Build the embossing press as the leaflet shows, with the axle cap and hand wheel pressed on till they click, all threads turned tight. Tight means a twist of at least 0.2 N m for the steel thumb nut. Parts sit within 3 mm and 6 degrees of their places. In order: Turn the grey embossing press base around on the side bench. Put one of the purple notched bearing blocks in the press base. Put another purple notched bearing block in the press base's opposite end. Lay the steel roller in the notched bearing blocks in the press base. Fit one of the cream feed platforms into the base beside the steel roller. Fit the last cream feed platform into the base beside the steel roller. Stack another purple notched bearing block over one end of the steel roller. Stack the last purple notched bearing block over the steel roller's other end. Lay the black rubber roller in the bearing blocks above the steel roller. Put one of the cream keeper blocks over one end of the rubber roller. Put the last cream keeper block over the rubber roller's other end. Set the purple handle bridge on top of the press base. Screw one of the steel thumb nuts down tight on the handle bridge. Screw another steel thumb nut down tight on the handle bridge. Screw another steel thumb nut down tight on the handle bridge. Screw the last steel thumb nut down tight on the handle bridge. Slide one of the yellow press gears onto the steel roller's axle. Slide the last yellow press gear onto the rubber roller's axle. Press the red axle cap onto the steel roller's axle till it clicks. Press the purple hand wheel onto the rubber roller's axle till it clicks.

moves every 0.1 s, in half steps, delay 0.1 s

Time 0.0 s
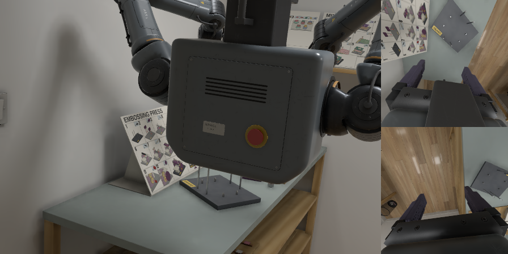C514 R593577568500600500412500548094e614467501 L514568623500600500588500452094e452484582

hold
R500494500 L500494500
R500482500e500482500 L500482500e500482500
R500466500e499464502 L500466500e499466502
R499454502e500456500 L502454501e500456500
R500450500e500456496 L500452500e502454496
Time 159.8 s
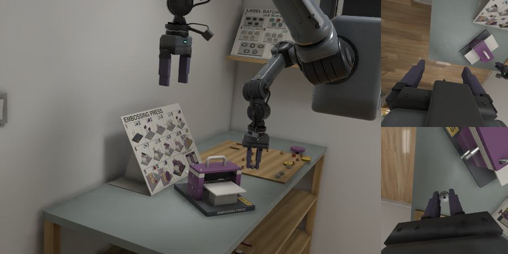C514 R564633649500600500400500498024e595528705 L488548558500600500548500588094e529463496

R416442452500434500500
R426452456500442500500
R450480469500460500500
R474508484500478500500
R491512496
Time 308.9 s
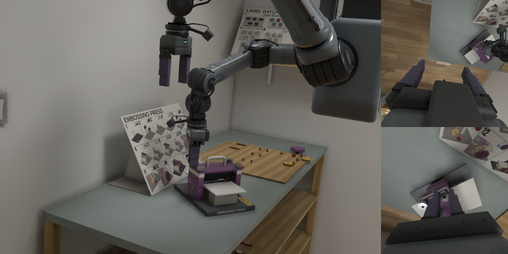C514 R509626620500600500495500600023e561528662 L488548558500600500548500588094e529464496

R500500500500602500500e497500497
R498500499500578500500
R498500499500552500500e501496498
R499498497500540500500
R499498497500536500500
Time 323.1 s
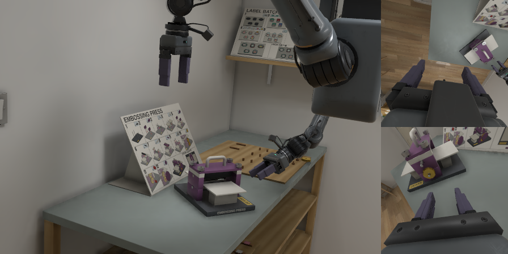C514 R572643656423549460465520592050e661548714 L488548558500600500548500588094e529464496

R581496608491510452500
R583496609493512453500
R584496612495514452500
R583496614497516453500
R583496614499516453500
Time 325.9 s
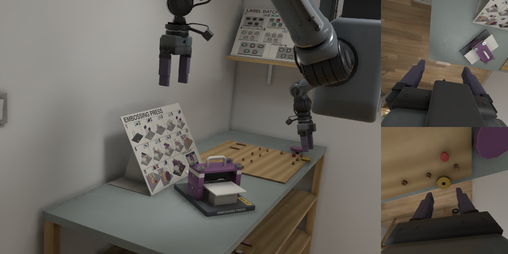C514 R650642757521597485557500582056e666532716 L488548558500600500548500588094e529464496

R501544498
R500538500
R502530501
R500522500500500500460
R500510500500500500460
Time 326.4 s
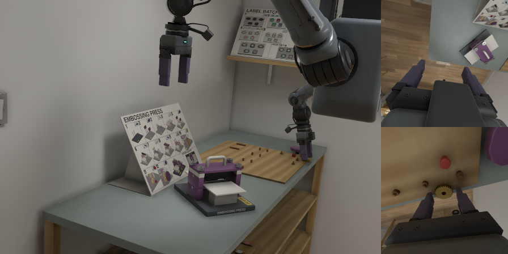C514 R651653756521597485557500582056e661537716 L488548558500600500548500588094e529464496

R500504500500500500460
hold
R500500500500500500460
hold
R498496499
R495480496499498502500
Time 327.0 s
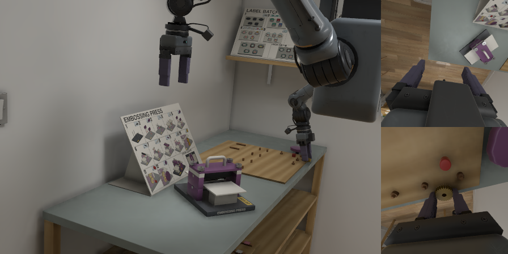C514 R651654756521597485557500582040e660538716 L488548558500600500548500588094e529464496

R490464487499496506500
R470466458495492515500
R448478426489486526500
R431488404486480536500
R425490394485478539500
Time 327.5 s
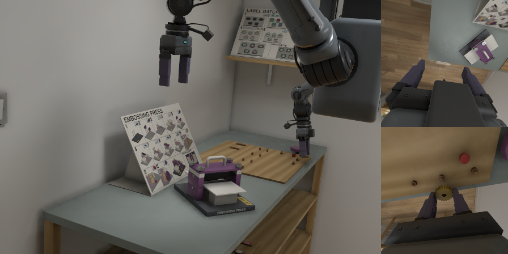C514 R646647750514598484553507585041e670532714 L488548558500600500548500588094e529464496

R422488391486478542500
R421488392487478544500
R422488391489478545500
R422486391491478544500
R422486391493480545500
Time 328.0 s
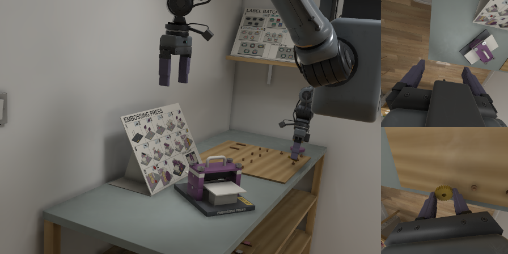C514 R622644719479593471523534591040e682525710 L488548558500600500548500588094e529464496

R421486392495482546500
R421486392498482548500
R423484393501482547500
R424484391503484547500
R423484393505486548500
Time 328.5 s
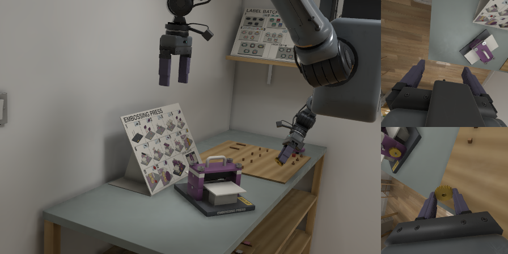C514 R600640689449577462490538592040e683525709 L488548558500600500548500588094e529464496

R425484394505488548500
R425482394507490547500e443554519
R425482394509492548500
R424482396511492549500
R430486396510494546500
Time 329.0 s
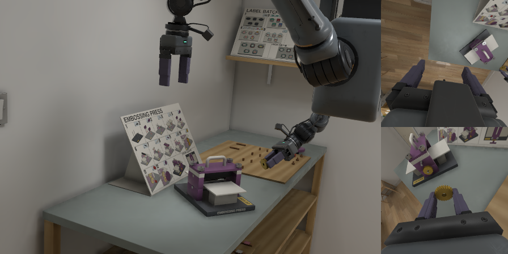C514 R579634661424551460466521591040e670538713 L488548558500600500548500588094e529464496

R434486403511494544500
R442494424508496532500e430578484
R453504448504498520500
R461510469
R468516479
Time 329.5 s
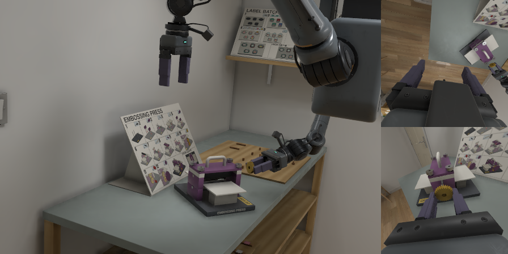C514 R561632638413526459458501591040e651560711 L488548558500600500548500588094e529464496

R480512491
hold
hold
hold
hold
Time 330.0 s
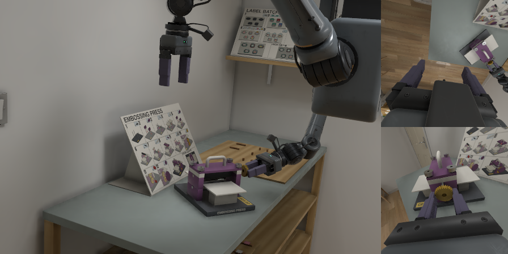C514 R557634636413526459458500591040e647564709 L488548558500600500548500588094e529464496

hold
hold
R503500499
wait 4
R498500499
R496498498
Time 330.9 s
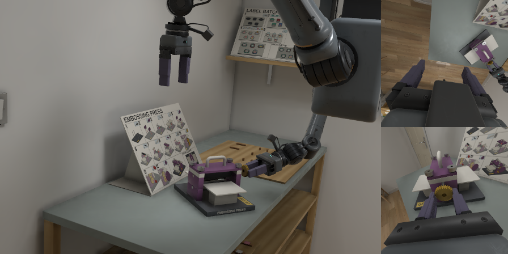C514 R557634635413526459458500591040e647564709 L488548558500600500548500588094e529464496

R495498498
R493500497
R489500495
R489500495
R491500496
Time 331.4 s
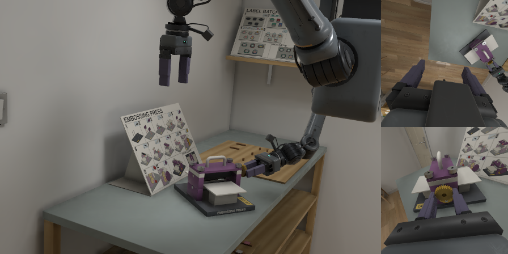C514 R555634634413526459457500591040e646564709 L488548558500600500548500588094e529464496

R491500496
R489500495
R489500495
R490500493
R492500494
